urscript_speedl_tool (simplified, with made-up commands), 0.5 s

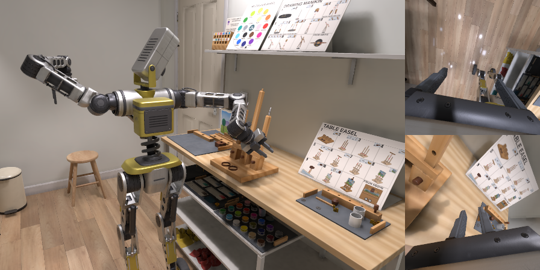R 311 437 1188, 77 60 23, 64 -74 -19, 27. L -729 283 1502, 0 100 0, 85 0 53, 110. Base. Camera 612, 1 29 96, 100 -3 0

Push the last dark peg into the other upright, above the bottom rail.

right: speedl(in_tool([0.000, 0.000, 0.000, 0.00, 0.00, 0.00]), a=5)
right: rq_move(192)
left: speedl(in_tool([0.000, 0.000, 0.000, 0.00, 0.00, 0.00]), a=5)
left: rq_move(0)
set_base([-0.311, 0.000, 0.005])
